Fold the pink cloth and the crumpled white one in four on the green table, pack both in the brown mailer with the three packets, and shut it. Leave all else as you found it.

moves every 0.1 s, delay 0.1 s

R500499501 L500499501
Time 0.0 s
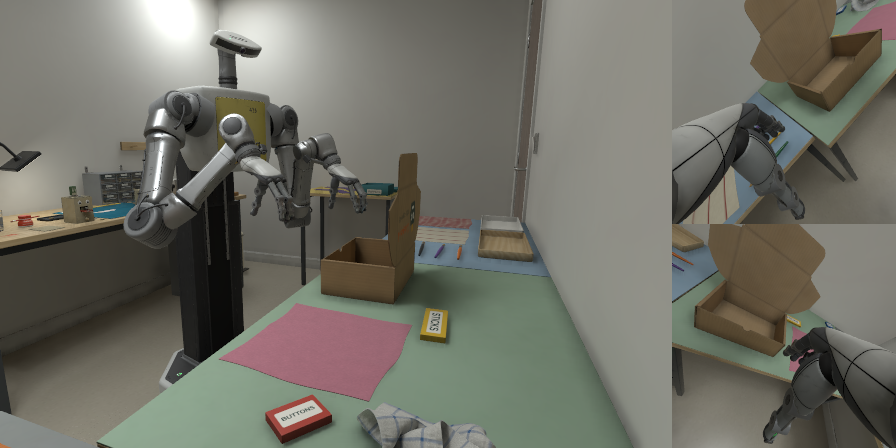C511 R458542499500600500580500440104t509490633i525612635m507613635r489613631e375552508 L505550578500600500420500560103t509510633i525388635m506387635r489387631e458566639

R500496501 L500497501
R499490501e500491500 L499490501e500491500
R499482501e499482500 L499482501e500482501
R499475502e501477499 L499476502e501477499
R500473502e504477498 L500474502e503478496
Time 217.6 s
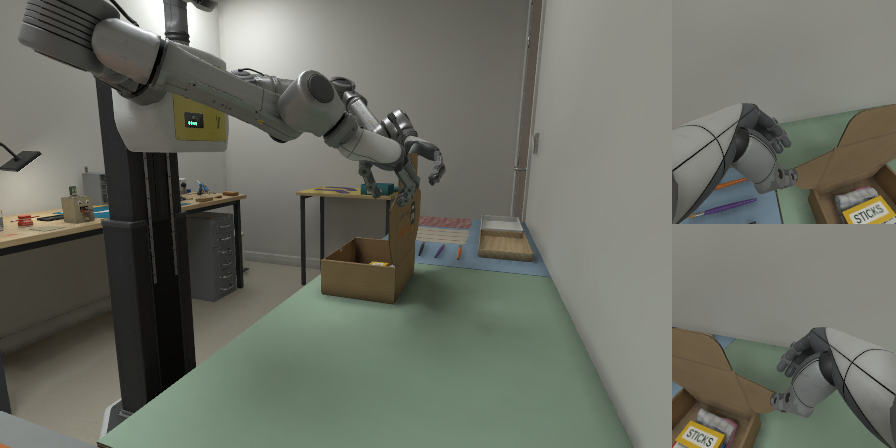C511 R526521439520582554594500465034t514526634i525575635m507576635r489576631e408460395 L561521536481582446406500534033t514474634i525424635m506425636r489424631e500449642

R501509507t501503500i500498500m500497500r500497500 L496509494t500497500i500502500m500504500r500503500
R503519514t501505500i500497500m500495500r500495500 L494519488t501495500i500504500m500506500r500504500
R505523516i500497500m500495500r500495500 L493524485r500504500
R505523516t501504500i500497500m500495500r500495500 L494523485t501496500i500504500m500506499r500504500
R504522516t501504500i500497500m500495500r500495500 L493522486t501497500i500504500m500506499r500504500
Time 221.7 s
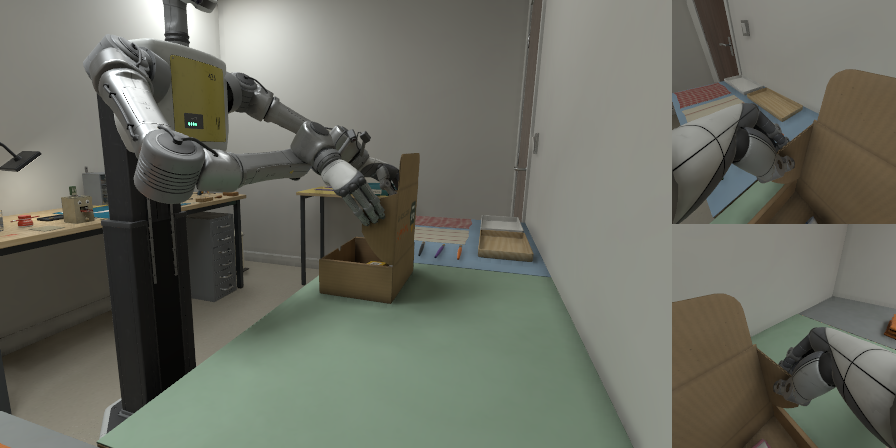C511 R521536462557582508514500401000t517543634i524559635m506555635r489553630e426508424 L543536521539582457425501433000t517458633i524441635m506445635r489446630e499499613

R498499505t500499500i501501500m500501500r500502500 L494499497i500499500m500499500r500498500
R498499507500497500500 L493499496500503500500t500501500m500499500r500498500e502497499
R498499508500496500500t500497500i500502499m500503499r500504500 L493499495500503500500t499503500i499498500m500497500r500496500
R498499509t499493500i500505499m500510499r500510501 L493499494500503500500t499507500i499495499m500490499r500489501
R498499509500497501500t498490500i499509499m500513500r500514501 L493500494500504500500t498510501i500491499m500487500r500489501
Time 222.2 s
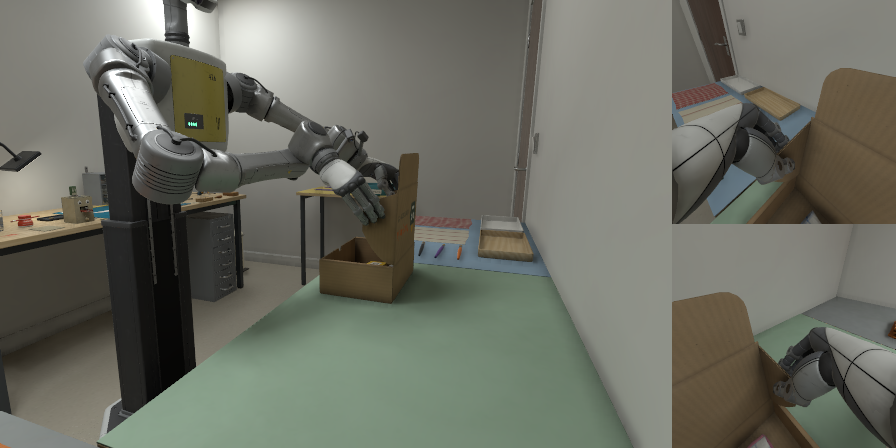C511 R521536464557582510518500402005t517541634i525565636m506558635r489556630e425509424 L542536521537582456423500436005t517460634i524436636m506442635r489445629e499498613

R499499510500496501500t498488500i499511498m500513500r500514501 L493500494500504500500t498512501i501489498m500486500r500488501
R499499510500496500500t498488500i499512498m500512501r500514501 L493499494500503500500t498512501i501487498m501488501r500487501
R499499509t498490500i499510498m500509500r500512501 L493499493500503500500t498510500i501488498m501490500r500487501
R500499509500497500500m500507500 L494499493500503500500t499505499r500490501
R500499508500497500500 L495499494
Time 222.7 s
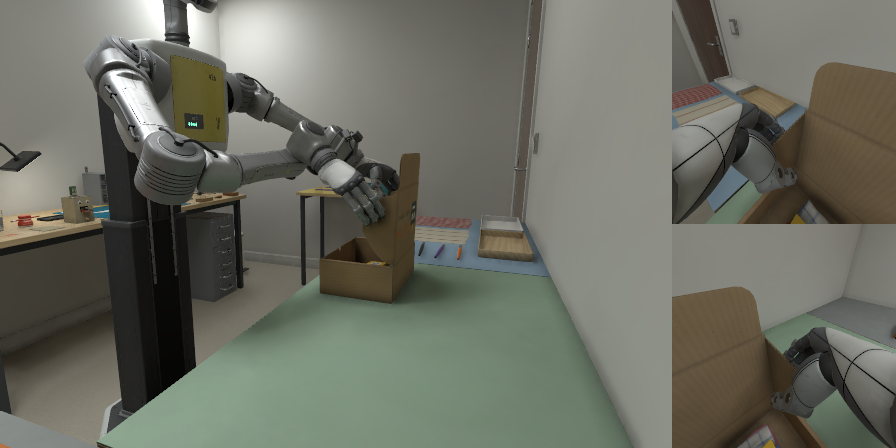C511 R520536468556582512522500402037t515526634i524583634m506576635r489575631e426509425 L539536518535582454420500440037t514474635i525418634m506424635r489427631e499499612

R500499507500497500500i501498500e503497500 L495499495500502500500i500503500
R500499507i501495501e504497501 L495499495i500506501
R500499507i501493501e504499503 L496499495i500508501
Ri501490501m500499500 Li500510501
R498496499500499500500i501489501m500498500 L499496503500502500500i500510500
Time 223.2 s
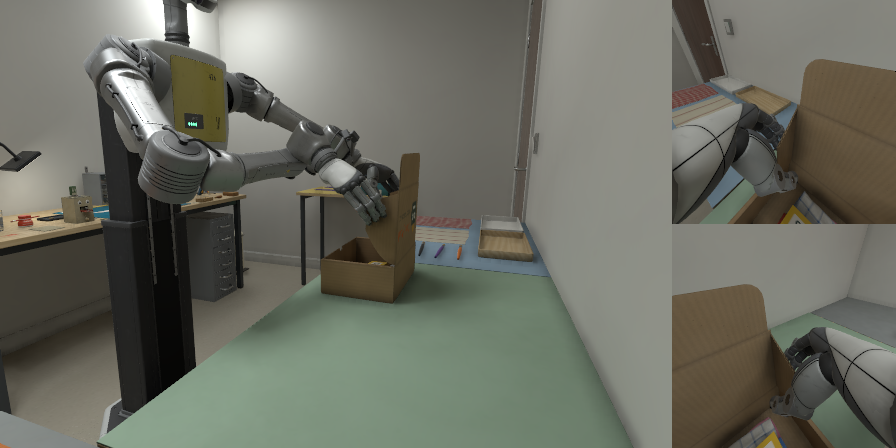C511 R520536472555582514525500403048t514522634i524590635m506581635r489580632e427509426 L536536515533582454418500442045t514478634i525412635m507420635r489420631e499499610

R490485484500496500500i501489500 L503484519500505500500i500510500e503485524
R483472473500492500500i501491500 L504472532500508500500i501509499e503474542
R481463476499487501500i500494499 L498469532500513500500i501506500e499472548
R485461484497484502500i500497500 L490475526501516500500e496473545
R494464492495483504500i500501500 L486487518501518500500i500499500
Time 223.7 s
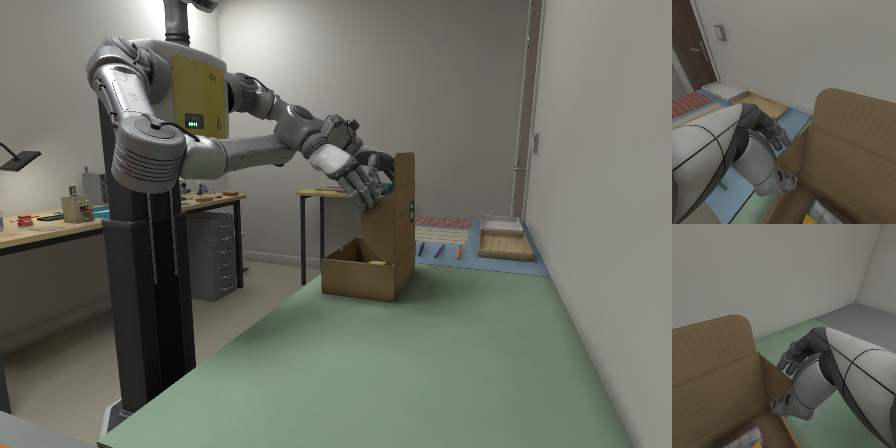C511 R515526463553582520536500407041t514521634i525577635m506579635r489580632e420501414 L537527525527582450412500453040t514478634i525423635m507420635r489420631e499490626

R503469498494484506500i500503500 L486500511501518500500i499497500
R509471500493485506500i500503500e511465491 L485508507502518501500i499496500
R512471501493485506500 L484511506502518501500
R511471502493485507500 L483510505502519500500
R510471503492485507500 L482510505502519500500
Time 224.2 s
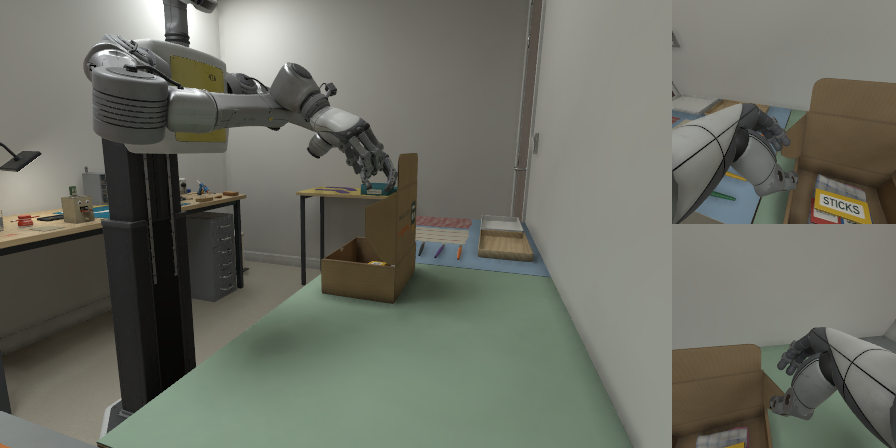C511 R516509462537590524563495422041t514522634i525579635m506579635r489580632e421483406 L528527531509584446401501485041t514478634i524421635m507420635r489420631e495483643

R510471502492485506500 L482511505502518500500e493490516
R511472503492485506500 L483512504502518500500e495489512
R514476506492486506500 L483513502502518500500
R518481512491487506500 L483518500501517501500
R525491523489488505500 L484530493501513501500
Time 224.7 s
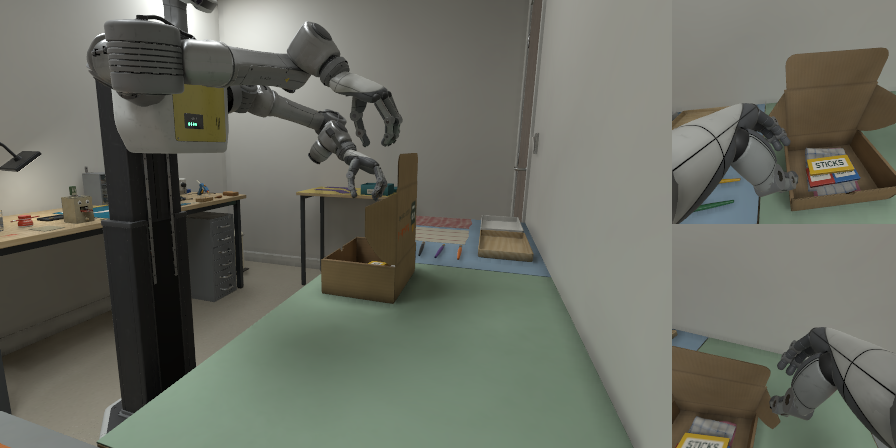C511 R523495464519597518583494444042t514522634i525579635m506579635r489580632e429466407 L518533533491586450402501520041t514478634i524421635m507420635r489420631e491479651

R532500532488489504500e541488533 L486540486501509500500
R536507538487489504500e543491540 L488546480
R532508536488491503500e538493540 L490543480500501500500
R517505521493495501500 L493525488
R503500506 L496506496
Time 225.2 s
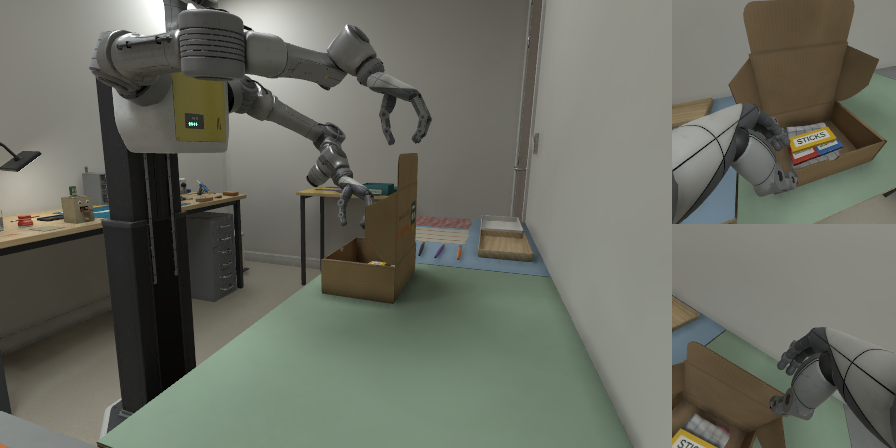C511 R539495479508600498593492465042t514522634i525579635m506579635r489580632e449459425 L511555525483587453406500534041t514478634i524421635m507420635r489420631e489493644

R497499499
hold
hold
hold
L500499500
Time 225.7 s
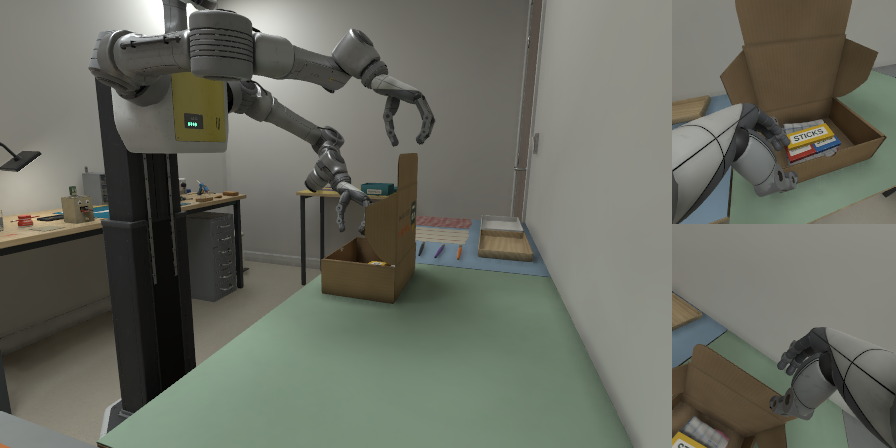C511 R540495481508600497594491466042t514522634i525579635m506579635r489580632e451459426 L510556524483587453406500534041t514478634i524421635m507420635r489420631e489495643

hold
L499498499
hold
hold
R499501500r500499500 L499502499t500501500i500499500r500501500
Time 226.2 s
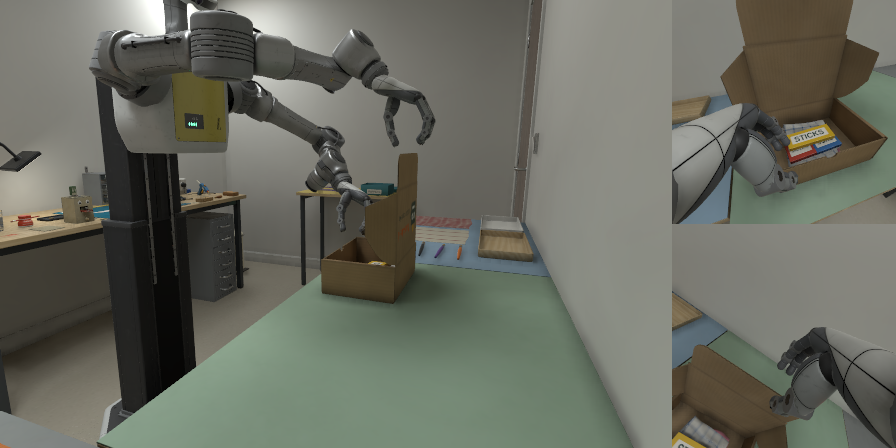C511 R541496481508600497594491466042t514522634i525579635m506579635r489580632e451459426 L511556524483587453406500534041t514478634i524421635m507420635r489420631e489495643

R499511501t501504500i500497500m500497500r500496500 L498511495500501500500t500498500i500503500m500504500r500504500
R499522501500501500500t501505500i500496500m500496500r500494500 L496521490t501496500i500504500m500505500r500505500e499515488
R499527501i500496500m500496500r500494500 L496526488500501500500m500505500r500505500e498518485
R499526500500501500500t501504500i500496500m500496500r500494500 L496524489i500504500m500505500r500505500
R498515500t501503500i500496500m500496500r500494500 L497514494t500498500i500504500m500505500r500505500
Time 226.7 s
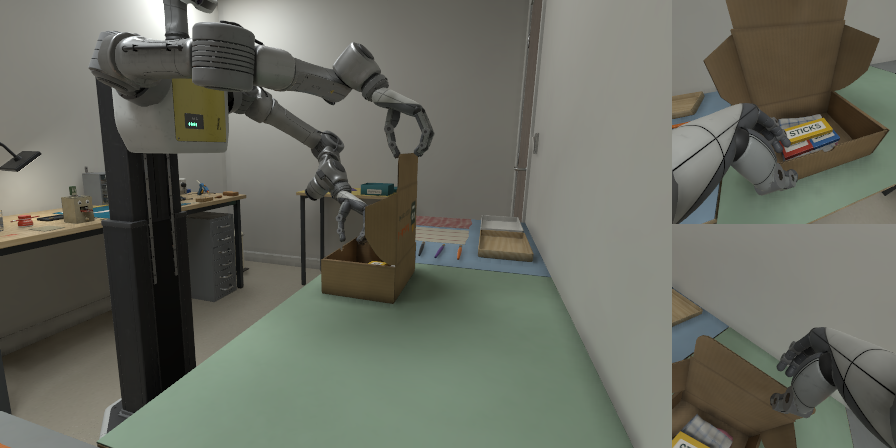C511 R541504482508600497593492465034t515526634i525576635m506576635r489575632e451464427 L510564521482587453406500535034t514475634i524424635m507424635r489425631e488501639

R498504501t501503500i500496500m500496500r500494500 L497504498t500498500m500505500r500505500
Rt501504500i500496500m500496500r500494500 Lt500497500i500504500m500505500r500505500
Ri500496500m500496500r500494500 Lm500505500r500505500
Rt501504500i500496500m500496500r500494500 Lt500497500i500504500m500505500r500505500
Rt501504500i500496500m500496500r500494500 Lt500497500i500504500m500505500r500505500
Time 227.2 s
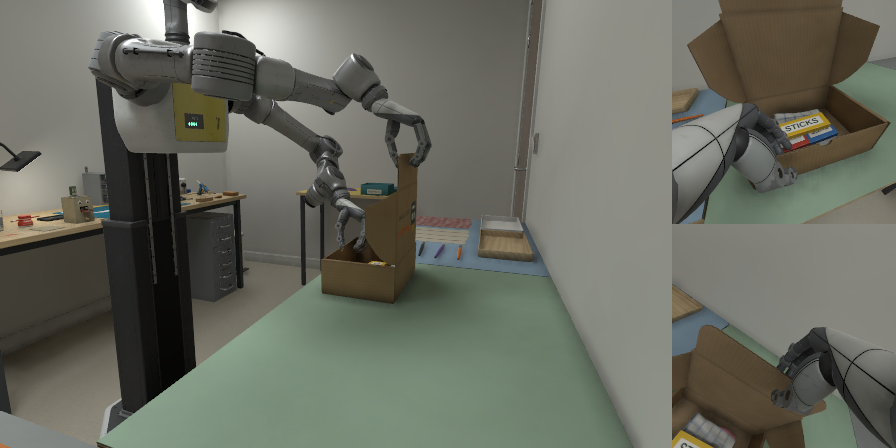C511 R541508482508600497593491465023t515531634i525570635m506570635r489566632e451467428 L509568519482587453407500535024t515472634i524430635m507432635r489432631e487504638

Ri500496500m500496500r500494500 Lt500497500m500505500r500505500
R498499499500500498500t501504500i500496500m500496500r500494500 L499499500t500497500i500504500m500505500r500505500
R497499500497500492500t501504500i500496500m500496500r500495500 Lt501497500i500504500m500505500r500506500
R495500501494500486500i500495500m500496500 Lt501496500i500504500m500505500r500506500
R494501501494500484500t501504500i500495500m500496500 Li500504500m500505500
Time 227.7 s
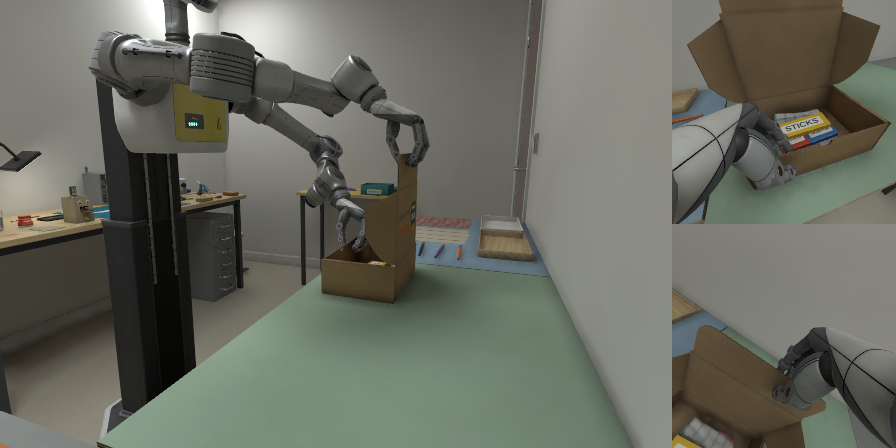C511 R541508482513599495593486465011t516536634i525563635m506564635r489557632e450468427 L509568519482587453406500535014t516468634i524435635m507440635r489440632e487504638

R494501501494500483500t501504500i500495500m500496500e494515497 Lt501496501i500504500m500504500
R493502502493500483500t500499500i500495500m500496500r500499499e494516498 Li500504500
R491503502493500483500i500496500m500496500e494517499 Lt501496500i500504500m500501499
R490504503494500482500t500505499i499498499m501500500r500497499e494518500 Lt501494500i500504500
R489505503494500482500t502517495i498493497m500498498r500497499e494519501 Lt501494500i500504500
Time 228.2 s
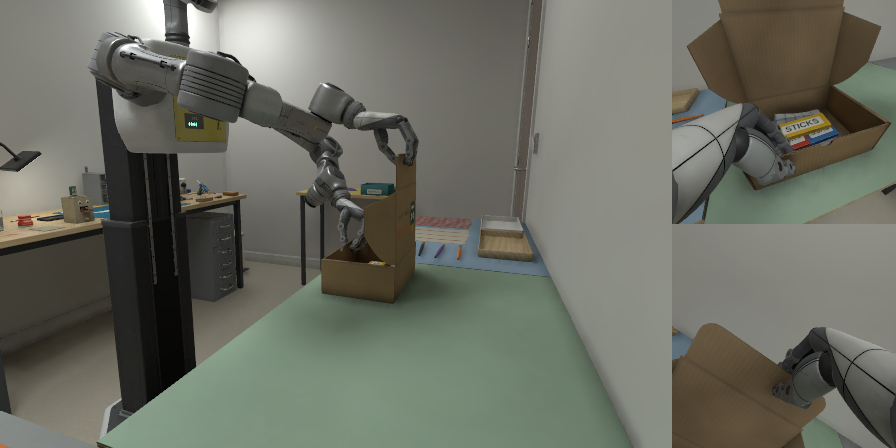C511 R539508482543589483583454469004t516537634i525557636m506557635r489557632e446476425 L509568519482587453407500535004t516463635i524441635m507444636r489444632e487504638

R489506503493500483500t503527490i497488494m500496497r500496498e495519502 Lt500499500i500501500
R489507503493500483500t503528488i497485493m499494497r500493497e496519504 Lt501490496i499505498m499504498r500503499
R489509503494500483500t503527488e495520505 Lt502480491i498510495m499508496r500505498
R489511504494500483500t503526489e496520507 Lt503473487i497514493m499510495r500506497
R489513504493501482500t502526489m500494497e497521508 Lt503474489
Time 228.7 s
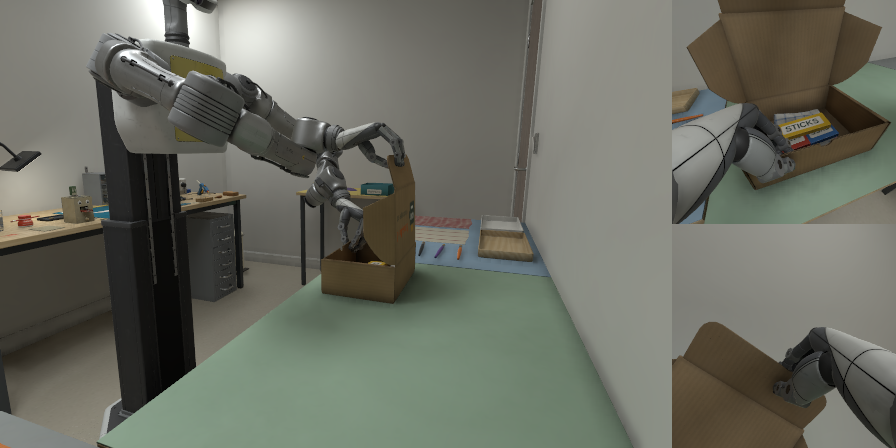C511 R535510484569568474563427476000t517541634i526556635m506557634r488557632e443485425 L509568519482587453407500536000t517459634i524444635m506444635r489444632e487504637

R490515504493500482500t502525490r501492496e497521509 Lt502474489
R490518503493500483500t502525490e497520510 Lt502475489
R490519503493500483500t502524490e498520512 Lt502475489
R491522503494500484500t502524490e499521514 Lt502475489
R492523503495500486500t501524489r500493497 Lt502475489
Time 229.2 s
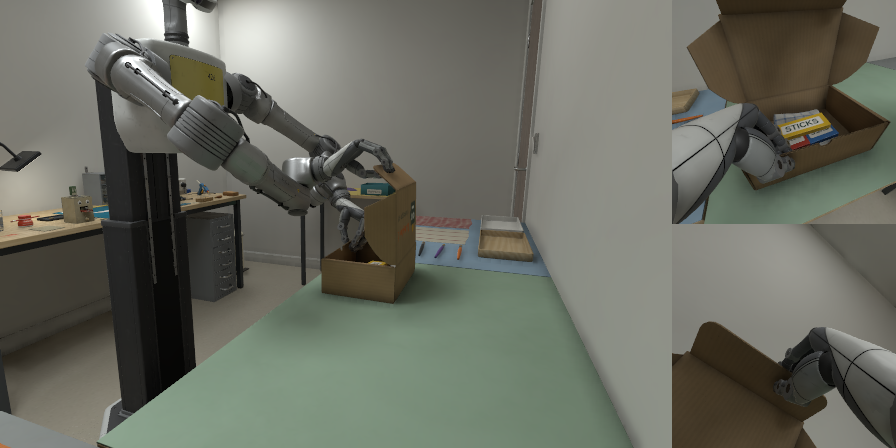C511 R529515486586538467536408487000t517543634i526556635m506557634r489557632e441495430 L509568519482587453407500536000t517458634i523445634m506445635r489445631e487504637

R495524502496500490500t501524489r500494497 Lt502474489
R498523501498500494500t501524489 Lt502474489
R501523500499500497500t501524489 Lt501474489
R503521499t502525489r500497499 Lt501474489
R502517499t501525489 Lt501475489
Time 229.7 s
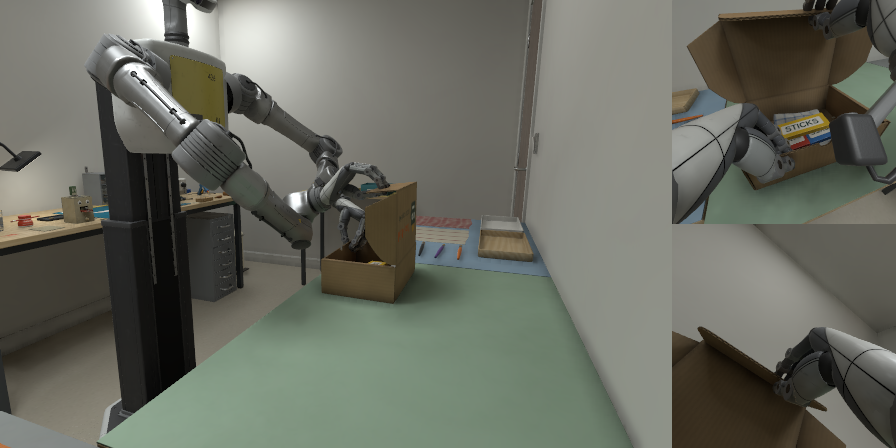C511 R527525487592519465518402493000t517542634i526557635m506558634r489556631e440504436 L509568519482587453407500536000t517458634i523445634m506444635r489444631e487504637

Rt501524490m500489495r500494497e501502503 Lt501475489
Rt503525489m500490496r500494497 Lt501475489
R501507500t503525489 Lt501475489
Rt503525489m499489496r500494498 Lt501475489
R500506500t502518493i496487495m499492497r500496498 Lt500482493i499509496m500507497r500503498
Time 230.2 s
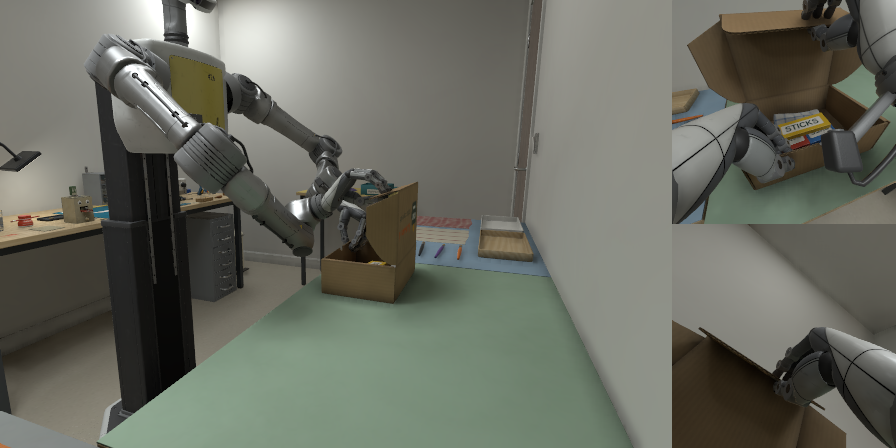C511 R528527486592517465516401493002t517543633i527560636m507562635r489559632e441506438 L509568519482587453407500536000t517458634i523445635m506444635r489444631e487504637

R499502501t500505498i499496499m500498499r500499500 Lt500495498i500503499m500502499r500501500
R498499501t500499500i501500500m501500500r500500499 Lt500501500i500499500m500499500r500499500
R498498501i501501500m500501500r500501500
R498497501t500499500m500502500 Li500499500m500499500r500499500
R499493500502501504500i499501500r500501500 Lt500500499i500499500m500499500r500499500
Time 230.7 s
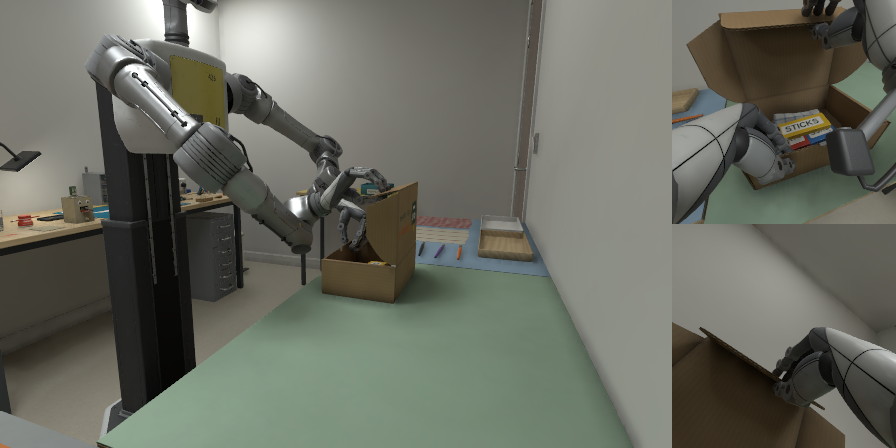C511 R527527487592519465518402493005t517541634i528562636m508562636r489560632e440505437 L509568519482587453407500536001t517461634i523443635m507443635r489443631e487504637

R500489500503501507500t499497500i499502499m500504500r500503500 Lt500502500i500497500m500496500r500496500
R501487499503500509500t499493500i499508499m500506500r500506499 Lt499507500i500492500m500491500r500491500
R502486498504500511500t498489500i499512498m500509500r501514499e502485489 Lt498510500i501488500m500488500r500487500
R504485497505500513500t498487501i498515498m499510500r501518499 Lt498511500i501487501m500487500r500487500
R500484498506499513500t498487501i498512500m499511500r501514498 L500495502t498511500i501487501m500488500r500489500
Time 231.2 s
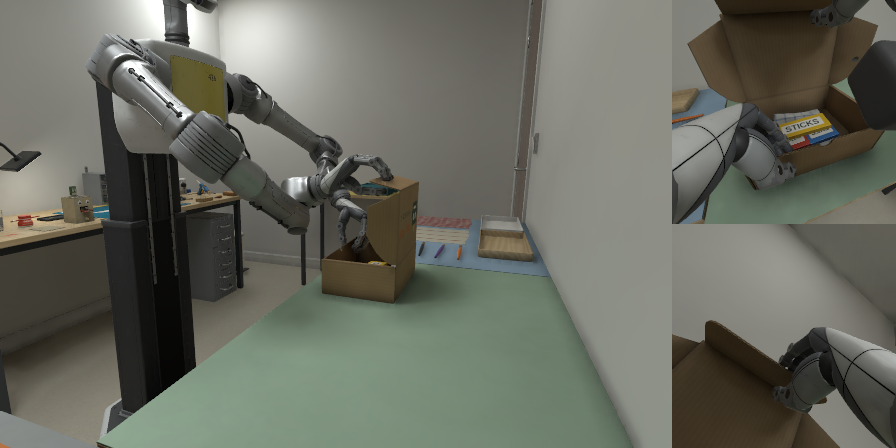C511 R528521487587536467534407487023t516533634i526572635m507571636r489572632e440500432 L509568519482587453406500535019t515468634i524434635m507433635r489432631e487504638

R483479499507497513500t498488501i499509501m499512500r500510499 L505480512500502500500t498511500i501488500m500488500r500488500
R467476498508494512500t498490500i500506501m500509500r499506500e485482472 L511466522499504500500t498511500i500488500m500489500r500488500
R467481489510493511500m500505500r499503501e477480465 L519466529497508500500t499507500i500492500m500492500
R475489477510492511500m500501500e469478461 L525474532495513499500
R482497468511492510500t500499500e462474459 L529480533495516500500
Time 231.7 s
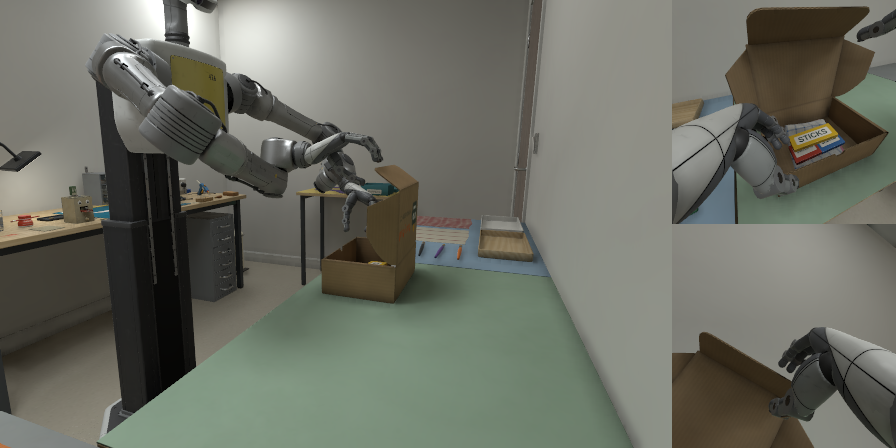C511 R518513485579558480555419479051t513518634i525584635m506585636r489586631e434491419 L514557527479586453409501542049t513483634i525417635m507417635r489416631e489491646

R485501464511492510500e457471460 L531481532495517500500
R486503461511492510500e453470463 L531480531494516500500
R486503461511491510500e451468467 L530481531494516500500
R485502462512491510500e452466473 L532480530494516499500
R486502462512492510500e454468479 L535479525495514499500e517469480
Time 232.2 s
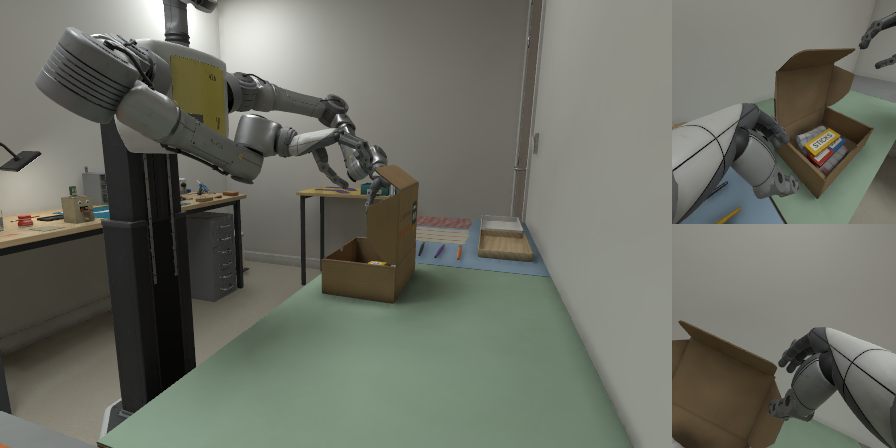C511 R510514467566575505573437474052t513517634i525585635m506585636r488585631e410476399 L530547545465581452426507567051t513484634i525416635m507415635r489415631e493465652

R488503464511491510500e459472485 L539479509497510500500e519483471
R492505467510490510500e466478490 L541481491499506500500
R500508472510490509500e480487495 L540483478
R507511479509489509500 L536486470
R515513488508487509500 L525491461
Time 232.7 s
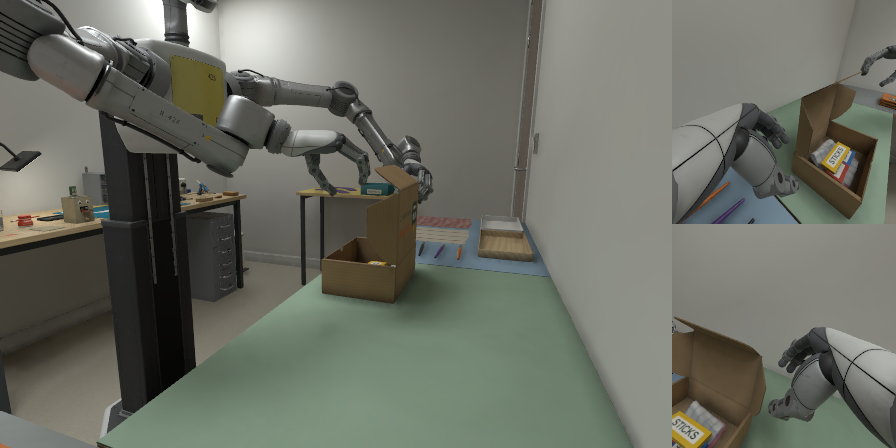C511 R505518449546582534589459478052t513517634i525585635m506585636r488585631e390462391 L554535545458578454438512577052t513484634i525416635m507415635r489415631e502455638

R520514495507487509500 L514495459
R523515498506487509500 L505498475
R524515499506486508500
R524515499506486508500 L498499501
R524516499506487508500
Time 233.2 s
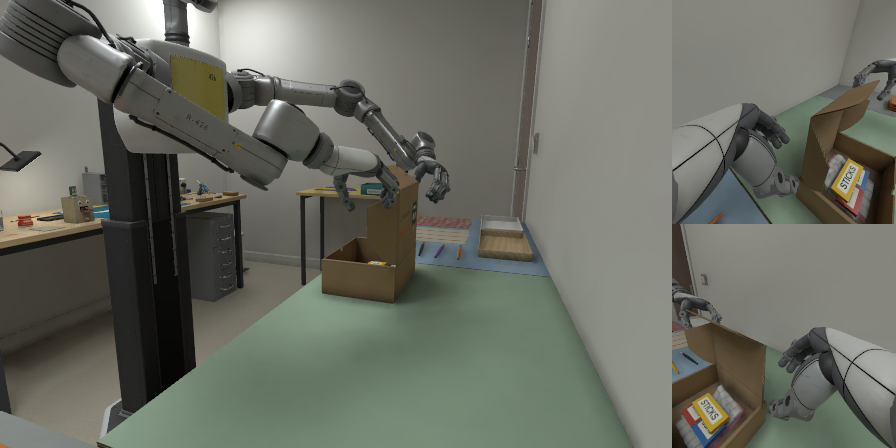C511 R517527446520582554597477499052t513517634i525585635m506585636r488585631e401463393 L560533532458579454438512577052t513484634i525416635m507415635r489415631e508456624

R524516499506487508500
R522515499505488507500
R513508499502493504500
hold
R497498501500501500500
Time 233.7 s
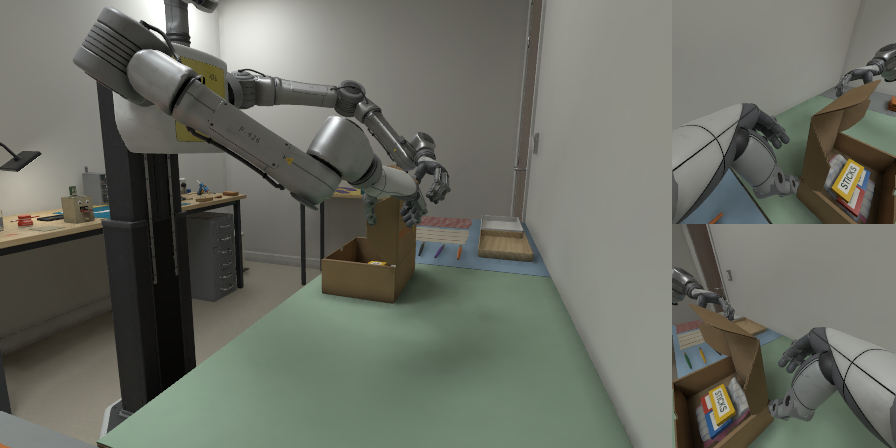C511 R527534446499578562598488517052t513517634i525585635m506585636r488585631e421468402 L560534532458578454438512577052t513484634i525416635m507415635r489415631e508456624

hold
hold
hold
L499501500
L498500501
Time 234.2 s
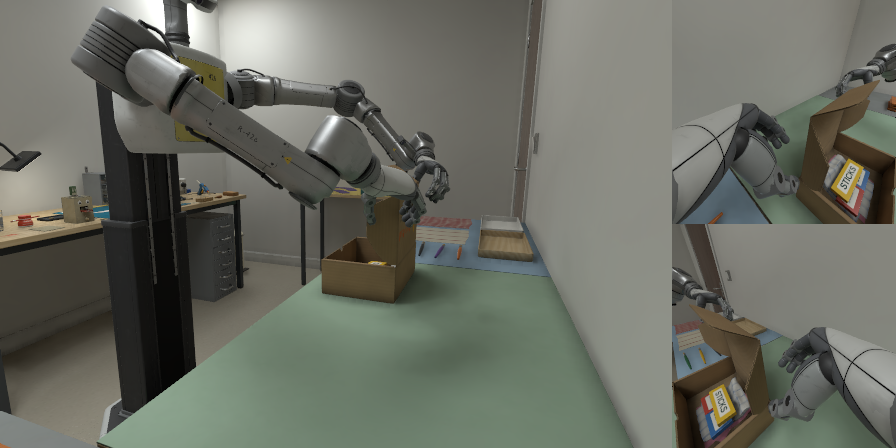C511 R526534446500578563598488516052t513517634i525585635m506585636r488585631e421468402 L560533532458578454438512577052t513484634i525416635m507415635r489415631e507456624

hold
hold
hold
R500499503 L498499498
R503499515500501500500 L492499486500499500500
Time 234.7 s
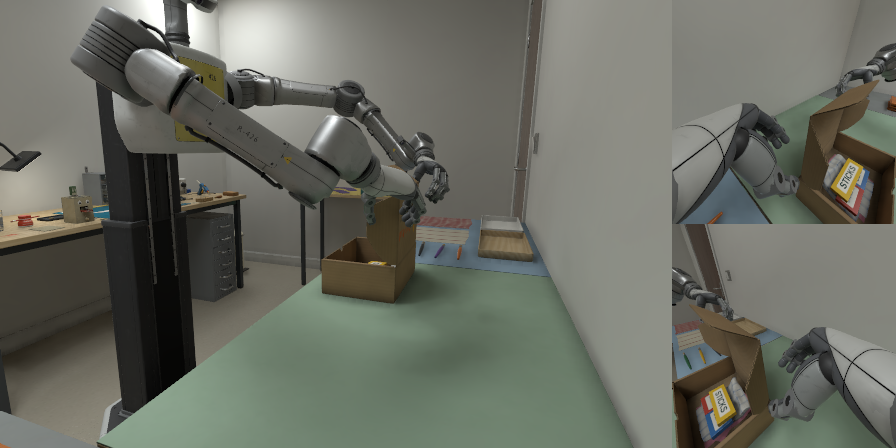C511 R526534446500578562598488516052t513517634i525585635m506585636r488585631e421468402 L559534532458578454438512577052t513484634i525416635m507415635r489415631e507456624

R507499528500502500500 L486499475499497500500
R508499531500503500500 L483499472499497500500
R507499530500503500500 L484500474500497500500
R505499528500503499500 L486499476500497500500
R504500524500503499500 L487499479499497500500t500499500
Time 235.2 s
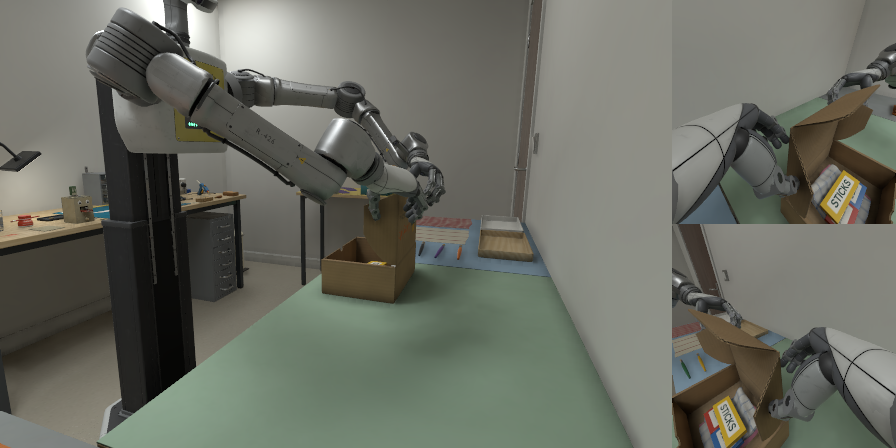C511 R530534460502578563599488511053t513516634i525585635m506585636r488585631e425468405 L553534519460578452434512574052t513484634i525416635m507415635r489415631e508457622

R502500514t500502499 L492499488
hold
L498500500t501497500
R499499501t500502500
Rt500503500 Lt501496500
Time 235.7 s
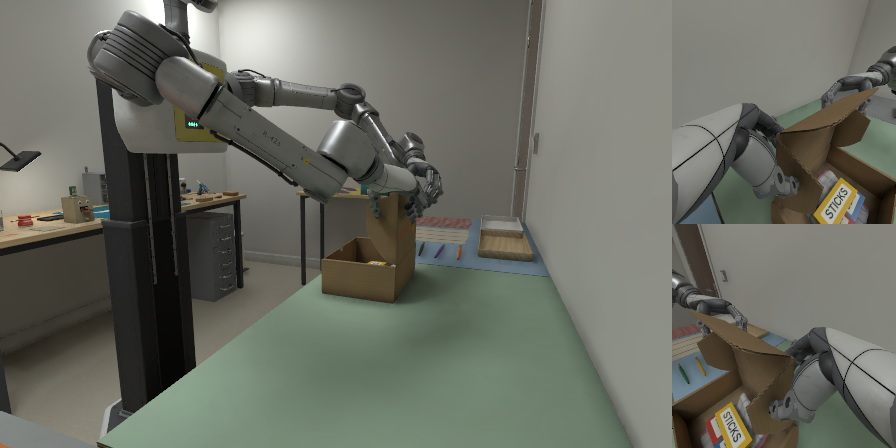C511 R531534465504578563599487509053t513516634i525585635m506585636r488585631e427468406 L551534514461578450433513573053t513485634i525416635m507415635r489415631e508459621

R497500502 L497500500
R489504505499502495500 L488505504498498496500
R480509507498503491500 L479509508496496491500
R474510509497504489500 L474510512494495489500
R474511510497504488500 L474511512494495489500
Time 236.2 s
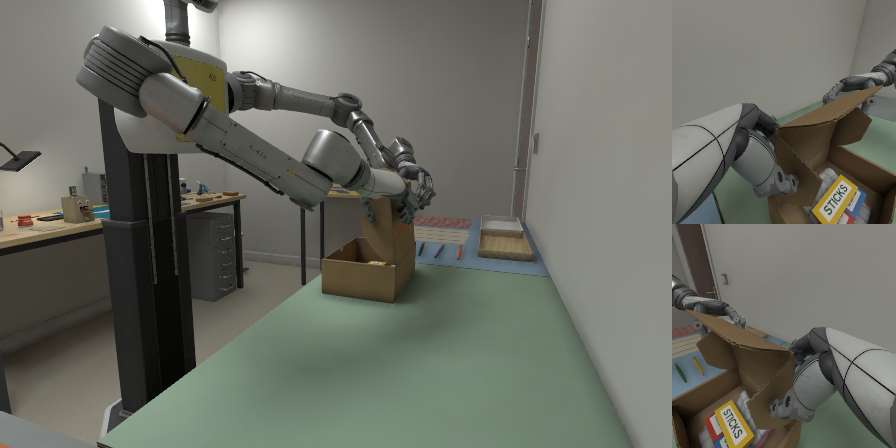C511 R526537466512579561598479507051t513518634i525585635m506585636r488585631e421473403 L545537516470579447432521570050t513482634i525416635m507415635r489415631e505466629

R475515510497504488500 L476515511494496490500
R477520508497503488500 L478520510494497490500
R478523507498503489500t500500501 L480523509494497490500
R480524506498502489500i500498500 L481524509495498490500t500501500
R483525505497501490500 L484525508496498490500
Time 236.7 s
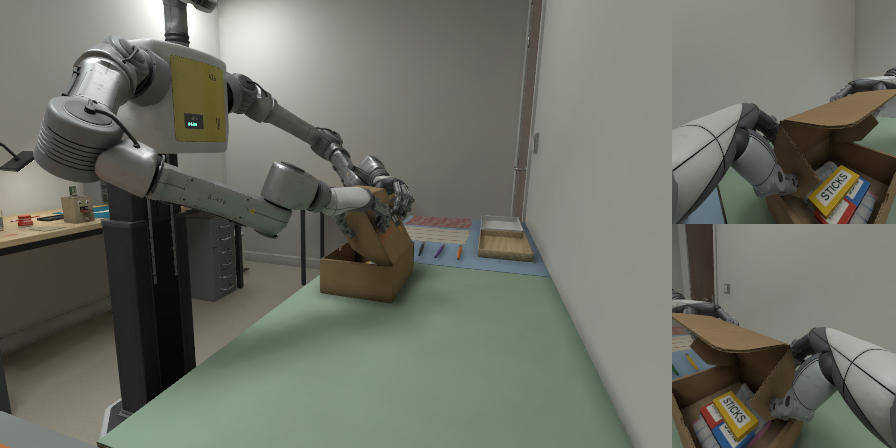C511 R515546471533577555591459503052t513518634i525586635m506585636r488585631e401498403 L534546521488577437434541563050t513481634i525415635m507415635r489415631e487497644

R487524503497501492500i500497500 L488524506496499492500
R492516502499501495500 L493516504497500495500
R496507501500500498500i499497500 Lt500501501i500502500
R499502500i499497500
hold
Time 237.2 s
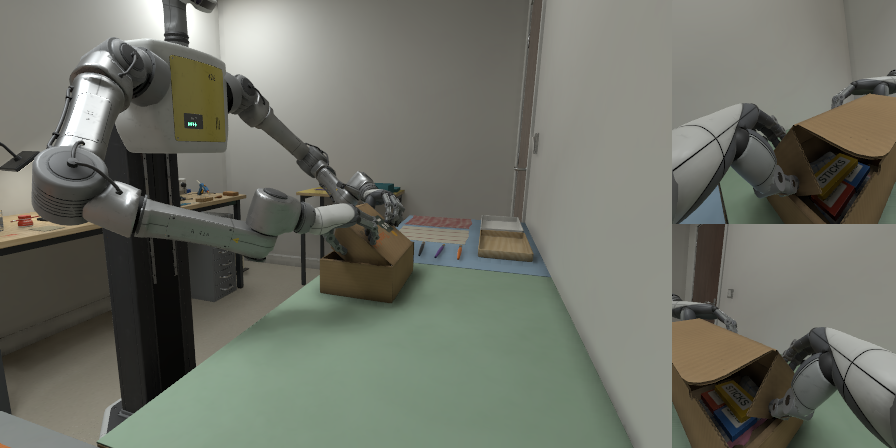C511 R511554472541575552586450504053t513517635i525585635m506586636r488585631e389516412 L530554523497575434438550560052t513484634i525415636m507415635r489415631e474514645

Rt500501499m500498499 L499500500
R499499499t500500499i499499500m500500499r500501500 L499500501501500500500
R497494491500499501500t499496499i499503500m500504500r500505500 L500499504503504499500t500499499
R494486483500499502500t499492499i499508500m500509500r500508500 L501498507505508498500
R493473483503503505500t498488499i500512500m500511500r500511500 L501498505504506499500t500499499
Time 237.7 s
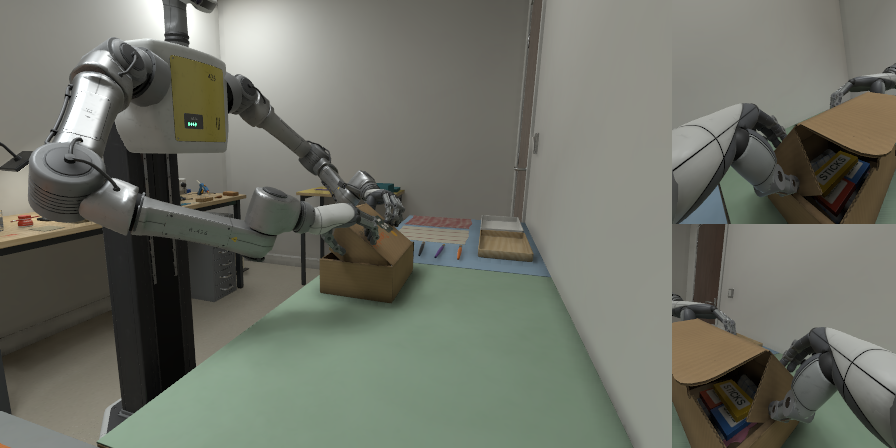C511 R510552469540575552587451505057t513514634i524586636m506587635r488588631e389515411 L531554524495577436441549564053t513483634i525414636m507414635r489415631e476511646

R493462487506507507500t498490500i501511500m500510500r500509500 Li500503499
R492456491507509509500r500506500
R493456496507510510500t500499501e511440475
R497465509503510511500e525436481 Li499503500
R500476522497509512500 L499500501
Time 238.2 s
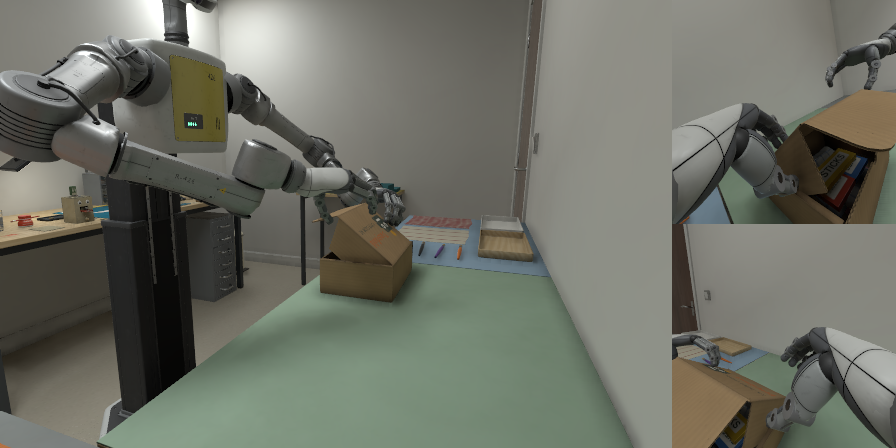C511 R507534463537575555592463489080t511503634i525599636m506599635r488599631e390490397 L531554525493579438443548567051t513482634i525415635m507415635r489415631e480506647

R502486531492507513500 Lt500501500
R502492534490506514500
R502494536489506514500
R502494537489505513500e559467525
R503494537489505513500
